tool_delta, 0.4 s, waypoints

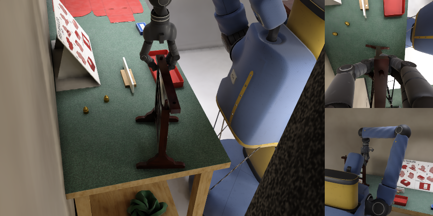R 34 733 1036, 5 100 1, 99 -5 13, 12, tips 0 -18 175, 15 10 177, -15 23 179. Base. Camera 1010, 4 67 74, 100 -6 0

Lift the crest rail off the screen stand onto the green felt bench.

R555454495500501484488t500523488i500501500m500465482 B500500500
